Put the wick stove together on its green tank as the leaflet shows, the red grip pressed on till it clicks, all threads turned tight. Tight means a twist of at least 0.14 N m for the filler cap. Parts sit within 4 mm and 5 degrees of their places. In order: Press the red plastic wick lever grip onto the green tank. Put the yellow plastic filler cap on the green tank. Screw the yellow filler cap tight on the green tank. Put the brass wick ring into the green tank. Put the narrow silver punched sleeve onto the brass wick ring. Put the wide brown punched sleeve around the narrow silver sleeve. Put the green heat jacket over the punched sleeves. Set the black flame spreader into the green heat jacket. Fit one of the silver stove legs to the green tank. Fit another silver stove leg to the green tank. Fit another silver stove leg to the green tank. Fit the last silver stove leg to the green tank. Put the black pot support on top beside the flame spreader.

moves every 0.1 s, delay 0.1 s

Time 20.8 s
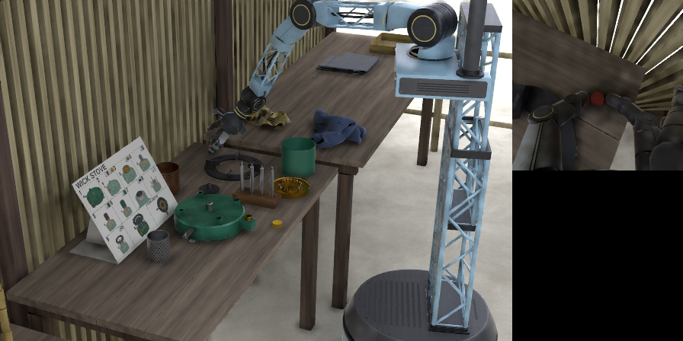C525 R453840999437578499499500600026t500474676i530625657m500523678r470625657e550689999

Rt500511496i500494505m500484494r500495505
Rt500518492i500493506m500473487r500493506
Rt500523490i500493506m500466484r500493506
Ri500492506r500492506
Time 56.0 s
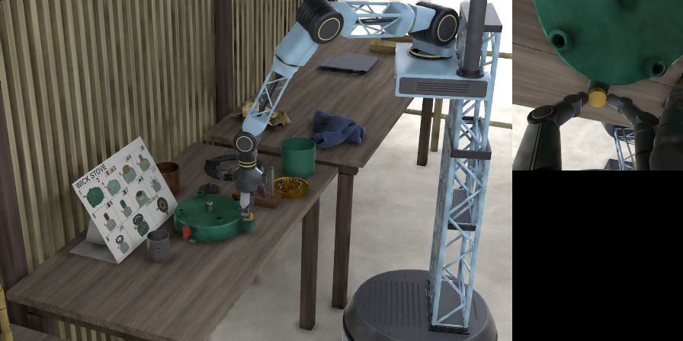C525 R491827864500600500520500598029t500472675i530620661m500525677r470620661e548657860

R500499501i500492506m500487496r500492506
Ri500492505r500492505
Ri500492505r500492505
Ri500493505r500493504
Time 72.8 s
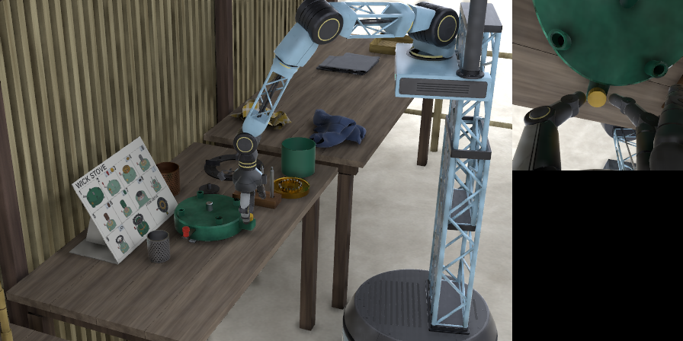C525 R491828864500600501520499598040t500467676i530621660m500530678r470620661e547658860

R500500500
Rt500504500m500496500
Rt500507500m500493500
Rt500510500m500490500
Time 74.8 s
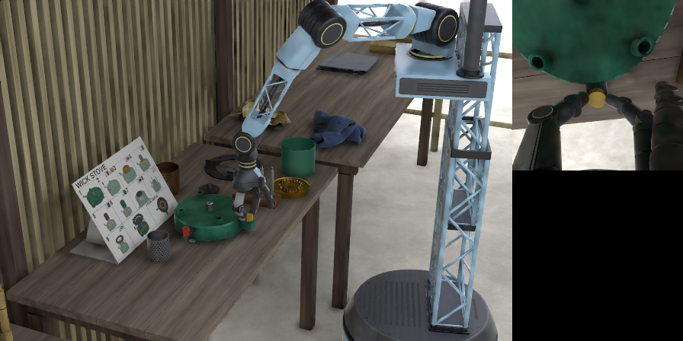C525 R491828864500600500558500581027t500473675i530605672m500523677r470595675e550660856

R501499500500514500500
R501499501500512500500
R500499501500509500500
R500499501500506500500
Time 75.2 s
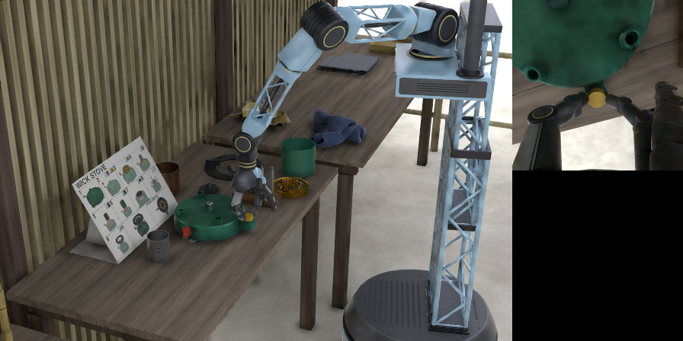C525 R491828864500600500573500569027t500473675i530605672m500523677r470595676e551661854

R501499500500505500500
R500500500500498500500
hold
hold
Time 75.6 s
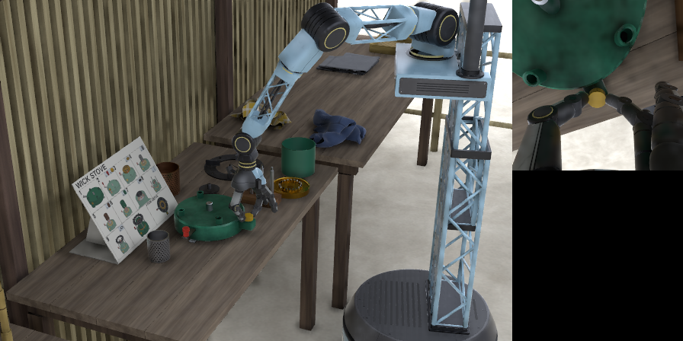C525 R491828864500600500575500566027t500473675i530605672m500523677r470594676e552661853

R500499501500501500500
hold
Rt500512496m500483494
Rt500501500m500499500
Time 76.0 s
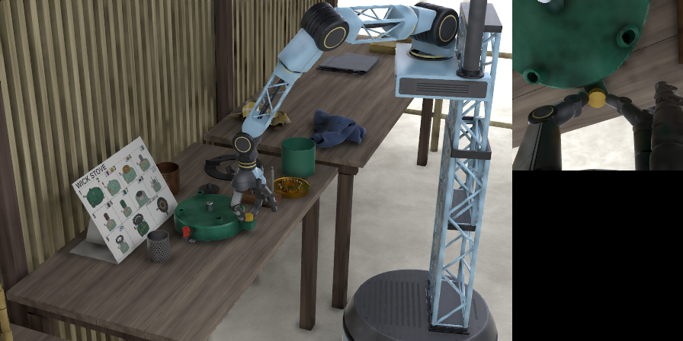C525 R491828864500600500574500567027t500473675i530605672m500523677r470594676e551661854

R500498500t500499500m500501500
hold
Rt500499500
Rm500500499
Rt500495500i500501499m500504500r500502499
Rt500490500i500510493m500510500r500515492
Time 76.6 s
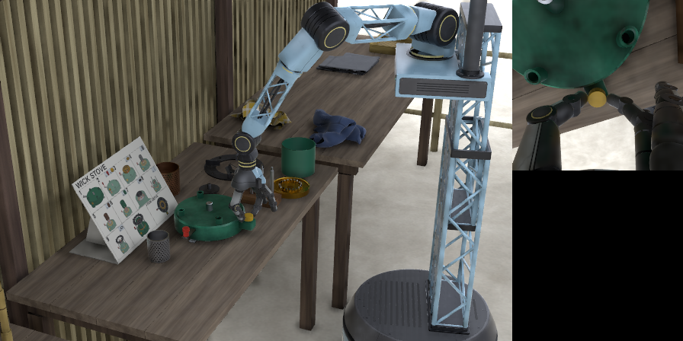C525 R491827864500600500575500567032t500470676i530605672m500526677r470594676e551661854

Rt500487500i500515489m500514501r500520489
Ri500515488r500520488
Rt500494500i500510492r500517488
Ri500507494r500511491
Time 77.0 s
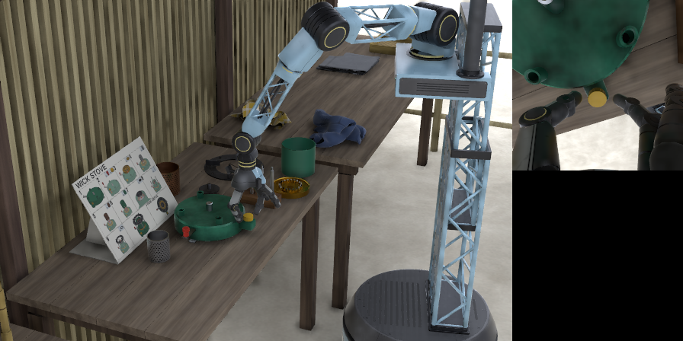C525 R491827864500600500575500567057t500459676i530618662m500539678r470614665e552661854

Rr500508494
hold
Rr500502498
R501500500i500501499
hold
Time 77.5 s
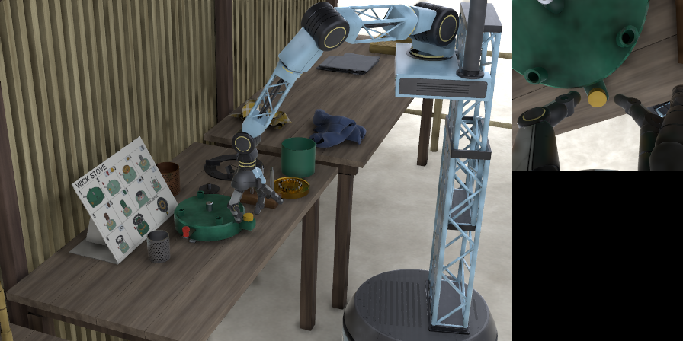C525 R491827864500600500575500567059t500458676i530624658m500540678r470624657e552661854

R500500500
hold
R500495501
R501487502500499500500
R504476508500496500500
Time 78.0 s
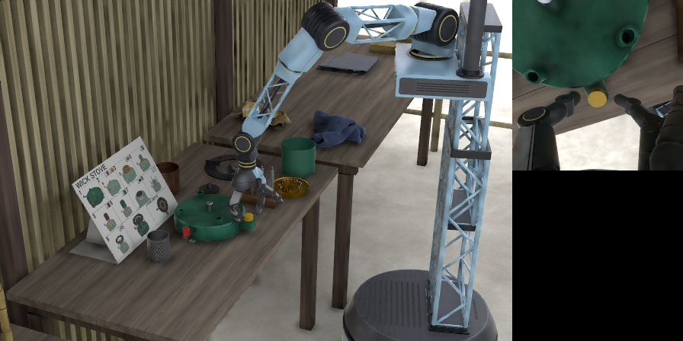C525 R491827864500600500575500567059t500458676i530624657m500540678r470624657e552660854

R508468516500492500500t500498500m500502500
R512464525500487500500t500495500m500505500
R515465532500483500500t500492500m500508500
R518469536500482499500t500489500m500511500
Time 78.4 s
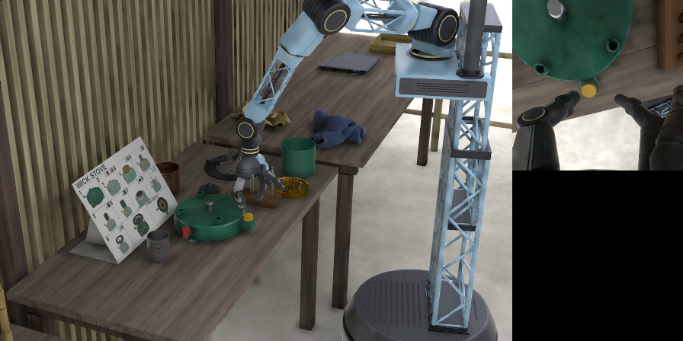C525 R494815870499600500567500575062t500456676i530624657m500541678r470624657e552647858

R518472538500482499500t500488500m500512500
R519476538500482499500t500487500m500512500
R519479539500482499500t500487500m500512500
R521485542500482499500t500487500m500512500
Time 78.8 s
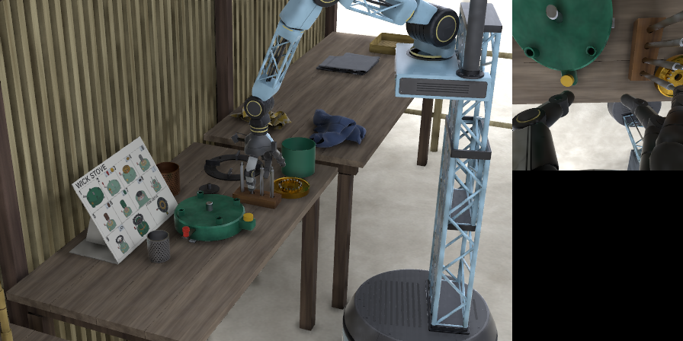C525 R502803885499600500544500590087t500444676i530624657m500554678r470624657e550630873

R521490543500482499500t500487500m500512500
R521496543500482499500t500486500m500512500
R521501542500482499500t500488500m500512500
R521508541500482499500t500492500m500512500
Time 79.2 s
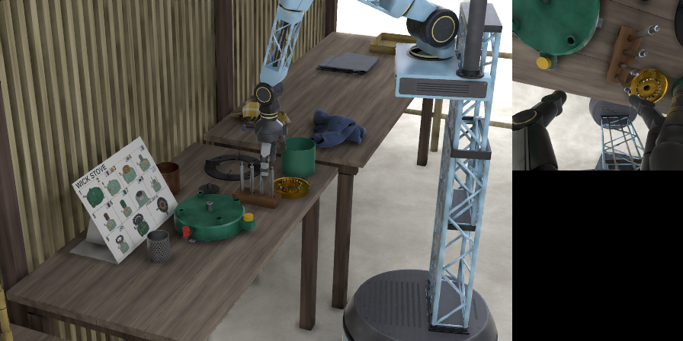C525 R511798903500600500519500598116t500430676i530624657m500569679r470624657e546620893

R519514540499482500500t500490500m500511499
R518520537499482500500t500487499m500511499
R518524536500482499500t500485499m500511499
R517527533500482500500m500508500
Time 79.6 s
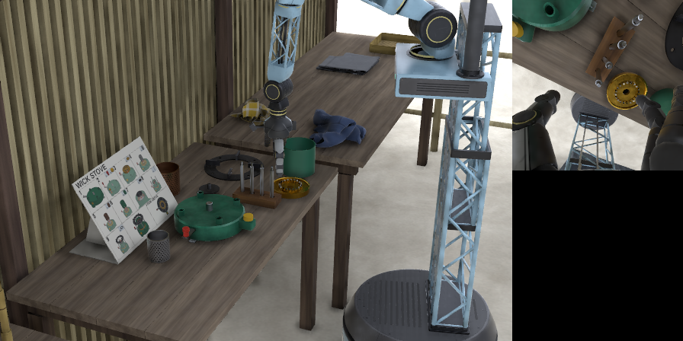C525 R519804920500600500492500600142t500418676i530625657m500583678r470624657e540622915

R516529532500482500500
R516532533499482500500
R516534531499482500500
R515534529500483500500
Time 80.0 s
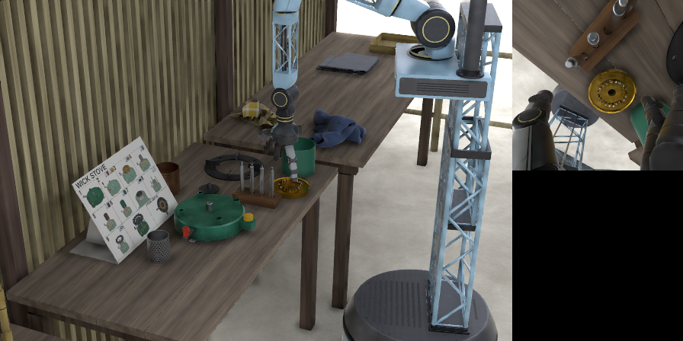C525 R526816934500600500465500594152t500407675i530625657m500591678r470624657e534632934

R513533526500484500500
R510525520500488501500
R507516513500493501500
R503507507500497500500
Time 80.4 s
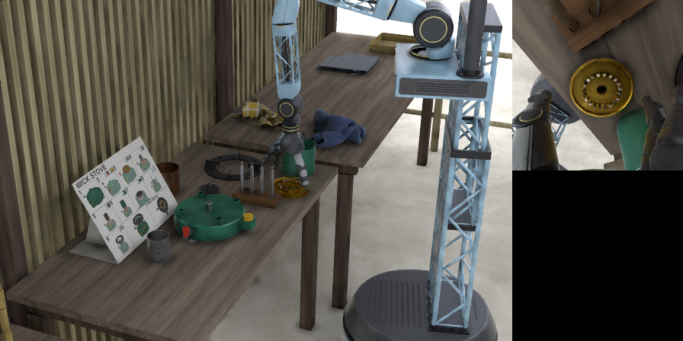C525 R531830944500600500444500583152t500407675i530624657m500591678r470624657e531645947

hold
R500500500500500500500
hold
hold
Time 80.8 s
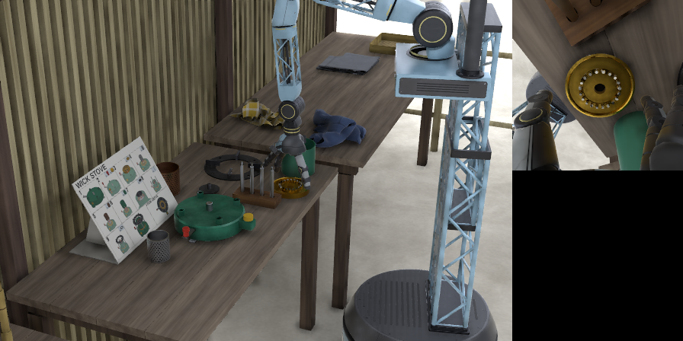C525 R532832946500600500442500581152t500407675i530624657m500591678r470624657e531647949

hold
R499504501
R499510502
R499517503
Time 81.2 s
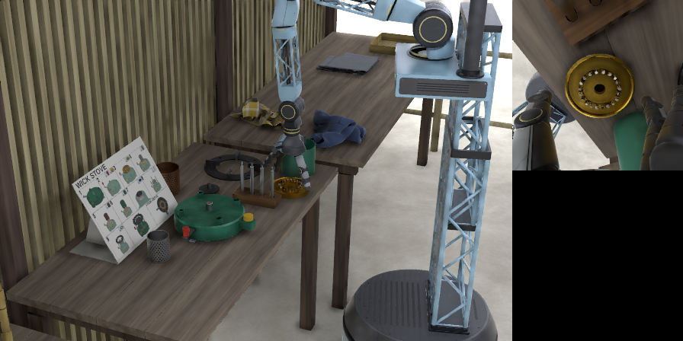C525 R532833946500600500442500581152t500407675i530624657m500591678r470624657e531648949

R499521503
R499518502
R499512501
R500505500
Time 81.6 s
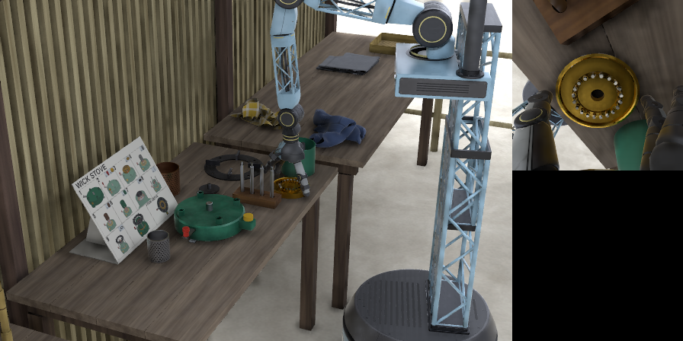C525 R531840947501600500442500581152t500407675i530624657m500591678r470624657e529655951

hold
R500500500
Rt500503500m500498500
Rt500506500m500495500
Rt500509500m500492500
Rt500510500m500490500
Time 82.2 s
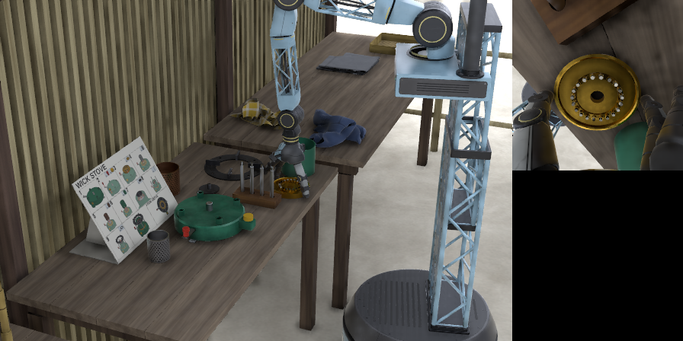C525 R531841947500600500442500581152t500410676i530624657m500588678r470624657e529657951

Rt500511500m500489500
Rt500503502i500499501m500494502r500499501
Rt500512505i500494505m500478506r500496504
Rt500522506i500493506m500461506r500493505
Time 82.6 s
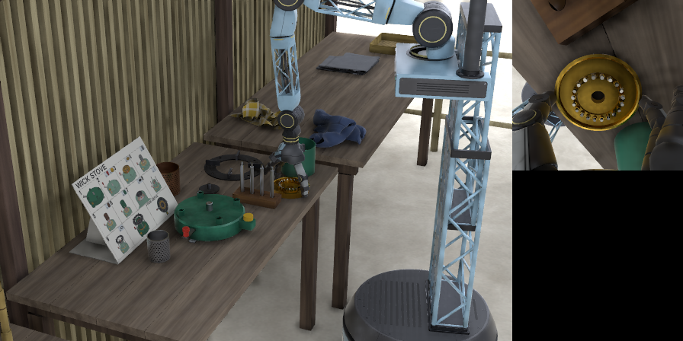C525 R531841947500600500442500581143t500416675i530624657m500583677r470624657e529657951

Rt500526506i500492506m500457505r500492506
Rt500528504i500492506m500457503r500492506
Ri500492506m500457503r500492505
Ri500492505r500492505
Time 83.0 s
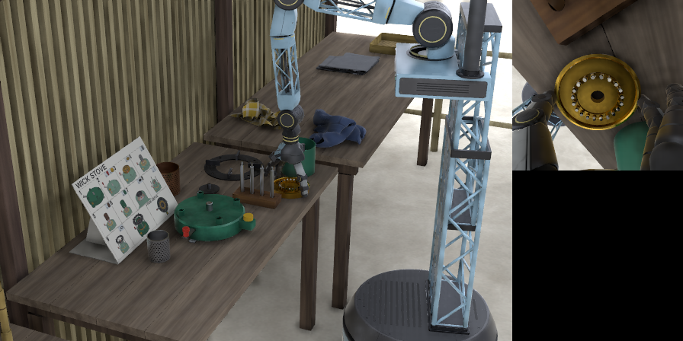C525 R531841947500600500442500581141t500416677i530616664m500581679r470616663e529657951

Ri500492505m500456503r500492505
R501500500i500492505r500493504
R500495500i500492505r500494504
R500487500i500492505r500494504
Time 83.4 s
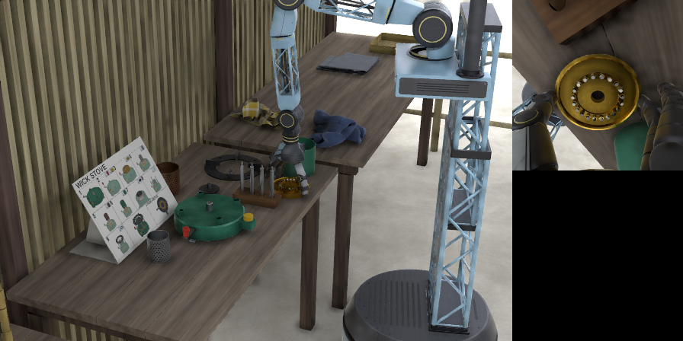C525 R531841947500600500442500581141t500417677i530607670m500581679r470607669e529657951

R499472500i500492504r500495503
R500458500r500494503
R500447500r500493504
R500444499t500527505i500497501m500457503
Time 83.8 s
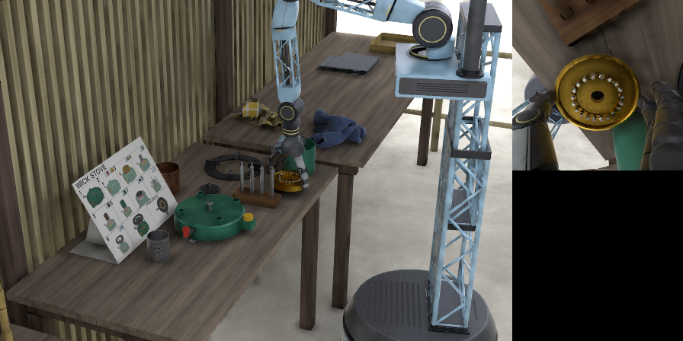C525 R531831947500600500442500581141t500417676i530597675m500580679r470600673e531646950

R496445497500501500500
R491448492500503499500
R482454485500505499500
R474461477500508499500
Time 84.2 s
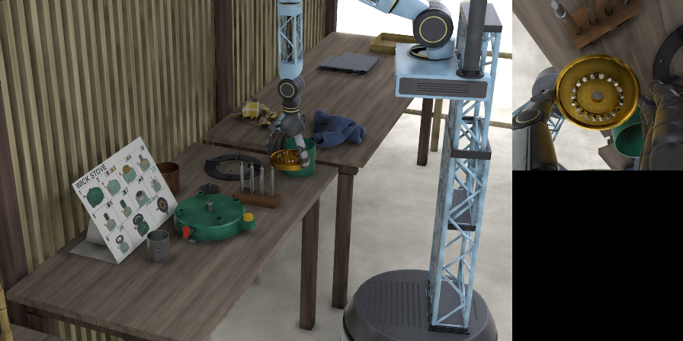C525 R530808946500600500443500582140t500416677i530595676m500580679r470595676e539624945

R468471470500510500500
R463480466500511500500
R461488464501512500500
R459493463501512500500
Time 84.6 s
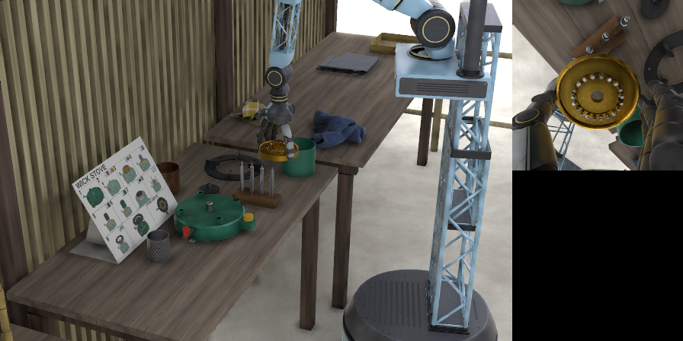C525 R517796934500600500455500590141t500417677i530594676m500580679r470595676e543615929

R459497462500512500500
R459500463500512500500
R460503464500512501500
R460506464501513501500
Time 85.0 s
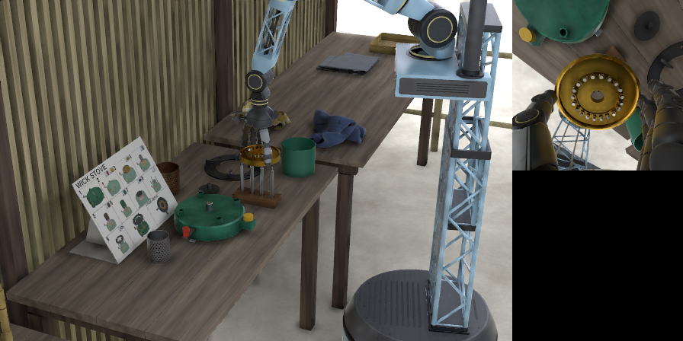C525 R500794919501600500473500596141t500417677i530594676m500580679r470595676e543619908

R460509464501513501500
R461512464500513501500
R462515465500513501500
R462518466500513501500
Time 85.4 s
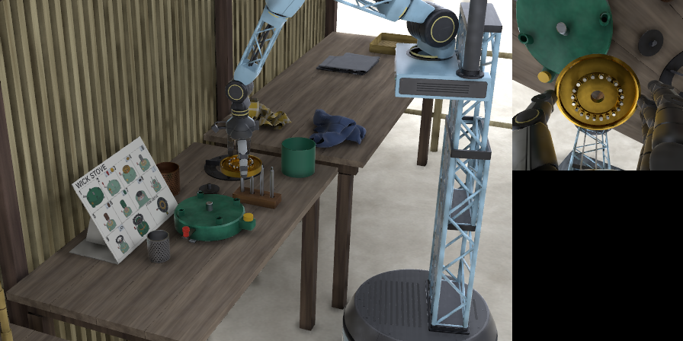C525 R483798903501600500492500600141t500417677i530594676m500580679r470595676e541631892

R463521467500513501500
R464523468500513501500
R466524470500512501500
R469524472500511501500
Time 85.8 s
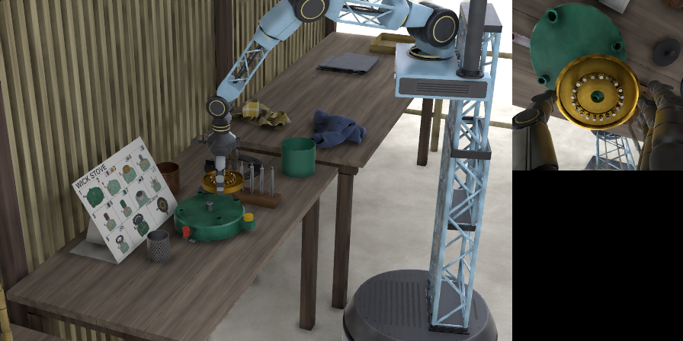C525 R467807889501600500511500599141t500417677i530594676m500580679r470595676e539649880

R477519479500508502500
R485512487500505502500
R493504495
R498500500499501501500
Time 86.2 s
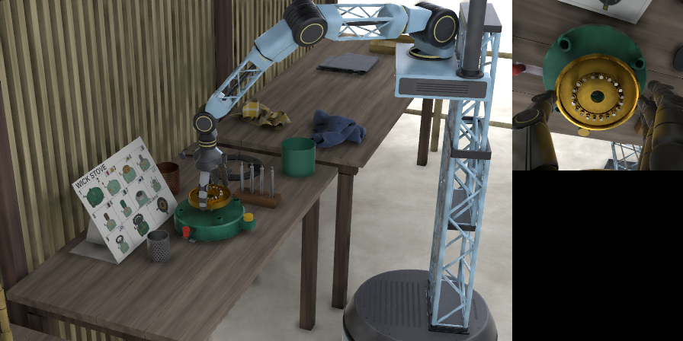C525 R457816880501600501524499597141t500416677i530594676m500580679r470595676e538665875

hold
hold
hold
R502501500499500501500
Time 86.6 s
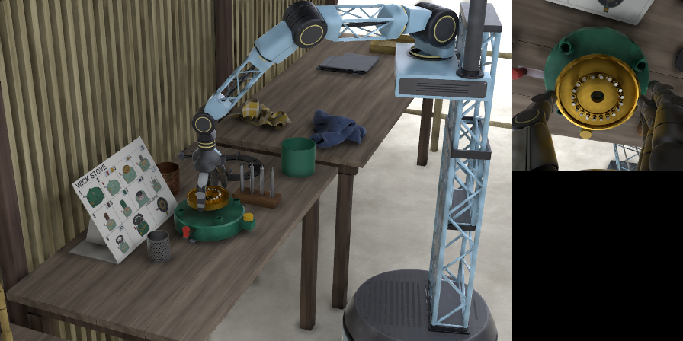C525 R456816879500600500525500597141t500417677i530594676m500580679r470595676e538665875

R503503499499500502500
R502506500
R501508499
R501513500
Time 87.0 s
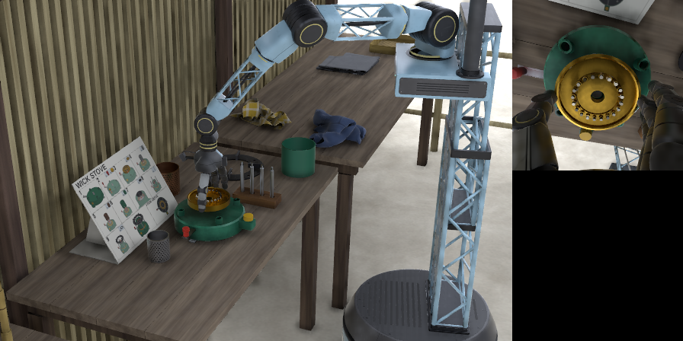C525 R457818879498600499525501597141t500416677i530594676m500580679r470595676e537665876

R500514500
R500513501
R501510501
R500505501
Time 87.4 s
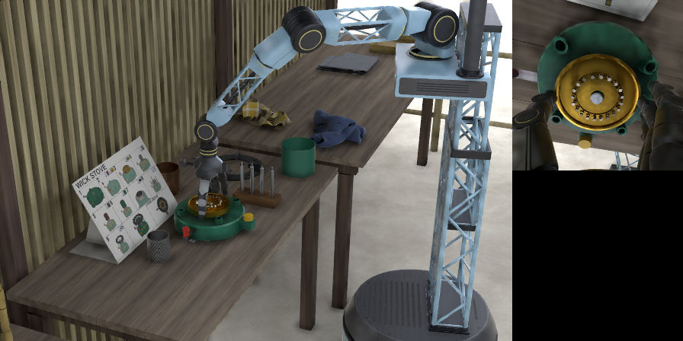C525 R457824879498600499525501597141t500416677i530594676m500580679r470595676e537670876

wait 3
Rt500513503m500478504
Rt500499500m500500501
Rm500501500
R500499500
Rt500500501m500501500
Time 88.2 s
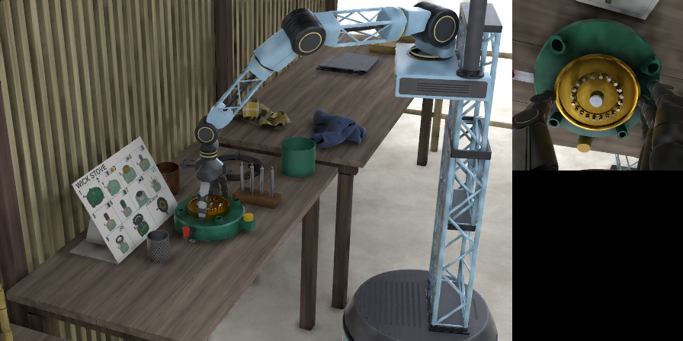C525 R457825879498600499525501597145t500414676i530594676m500582679r470595676e536672876

hold
Rt500496501i500502499m500505501r500502499
Rt500493500i500515492m500506500r500515492
Ri500517491r500519489
Rt500498499i500517490m500503499r500523485
R500499500i500515490r500516489
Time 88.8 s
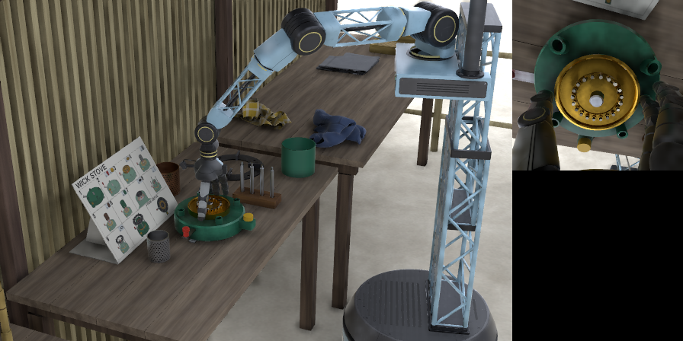C525 R457825879498600499525501597152t500407676i530605671m500589679r470606671e536671876

R500495500i500513490r500511491
R500489500i500510492r500506495
R499479497499499501500i500506495
R496473493499497504500t500501500m500499500r500502498
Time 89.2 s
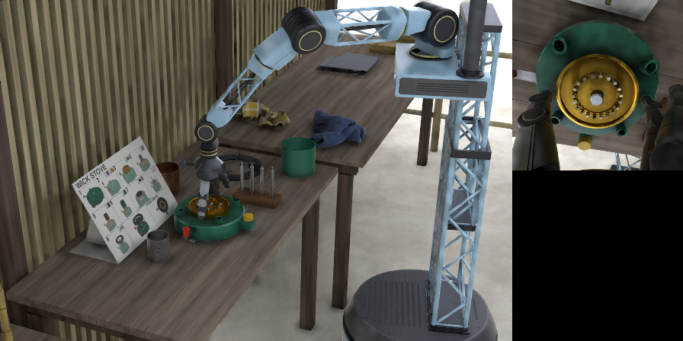C525 R457823879498600499525501597152t500408676i530621660m500590678r470622659e537670876

R491477486500494508500t500505500m500495500
R486486477500492511500t500508500m500492500
R482494470500491512500t500510500m500490500
R480498468500490513500t500511499m500490499
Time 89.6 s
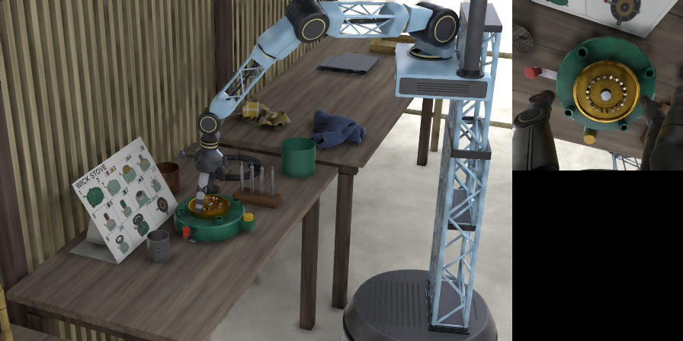C525 R453814873488599498517504599150t500412676i530624657m500585679r470624657e539660874

R479500466499489514500t500509499m500490499
R478501465499489515500t500507499m500490499
R478502466499490515500t500506500m500490500
R478502465499490515500t500506500m500489500
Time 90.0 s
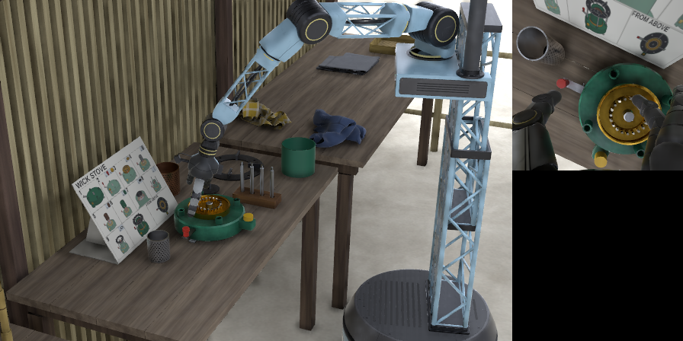C525 R444814859470595494500506600125t500423676i530624657m500572678r470624657e540661871

R478503466499490515500t500507500m500489500
R477504466499489515500t500508500m500495500
R477505466498489515500t500508500m500495500
R478505466498490515500t500509500m500497500
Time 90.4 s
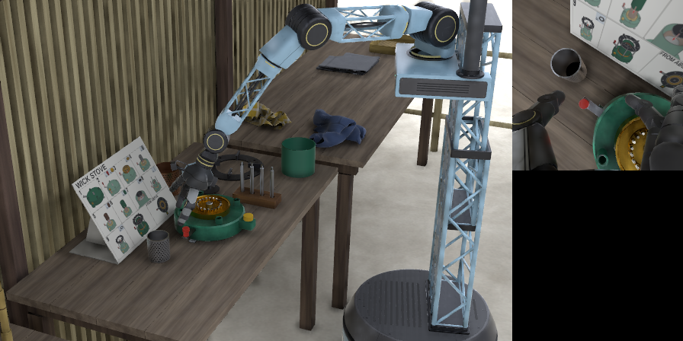C525 R434815845453587488484505599107t500430676i530624657m500560678r470624657e540667871

R478506468498490515500t500506500m500499500
R480507470499490514500t500503500i500498502m500489500r500498502
R484506478499493511500t500498500i500501500m500499500r500501500
R490504486498495507500t500501500
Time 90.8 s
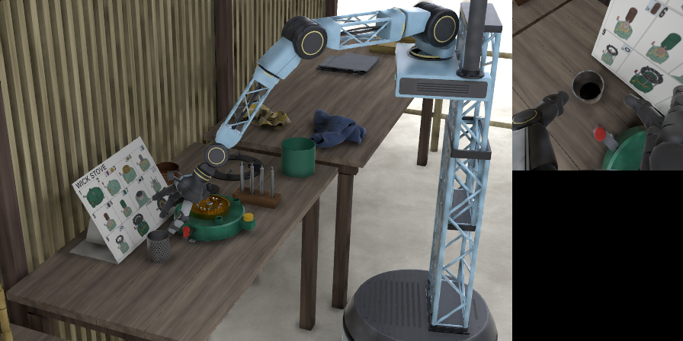C525 R425817831439576479469501595097t500438676i530624657m500557678r470624657e537677875

R496502493m500501500
Rt500504500m500502500
hold
R500500501500500501500t500503500
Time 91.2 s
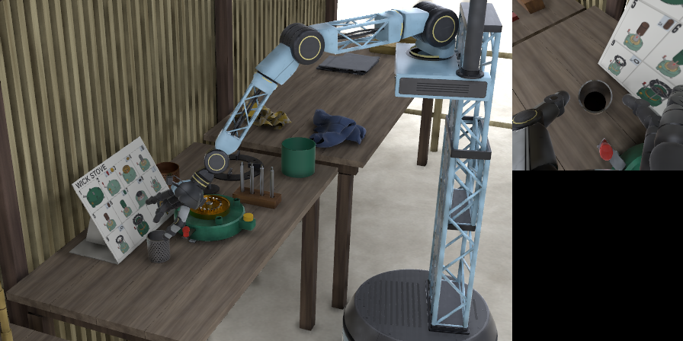C525 R422818827436572476465500594095t500438676i530624658m500556678r470625656e536682877

hold
hold
R498503499
R496506497
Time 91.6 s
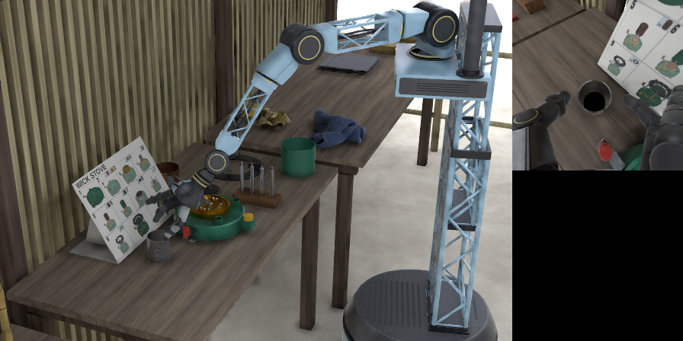C525 R422818827435572476465500594093t500440676i530624658m500557678r470625656e535682878

R494512495
R493516495
R496520497
R498518499
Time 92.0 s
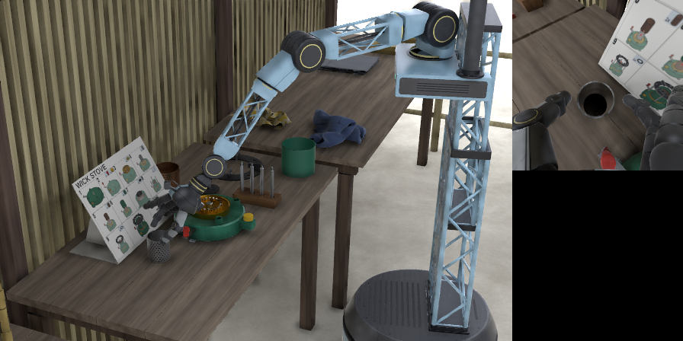C525 R420822825435572476465500594093t500440676i530624658m500557678r470625656e537689876

R500514499499499500500
R501509500
R499503501
hold
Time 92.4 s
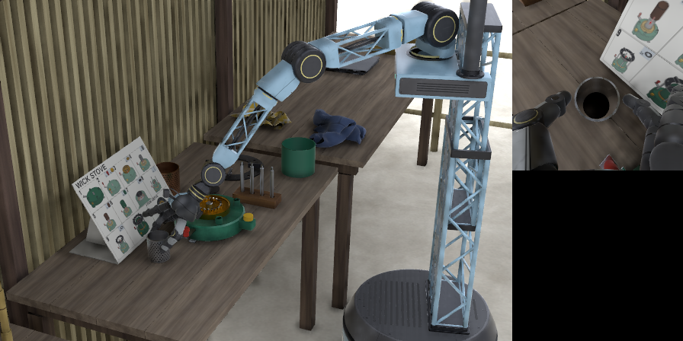C525 R419828825435572475464501593093t500440676i530624658m500557678r470625656e537696877

hold
Rm500498500
Rt500504500m500495500
Rt500508500m500491500
Rt500511500m500489500
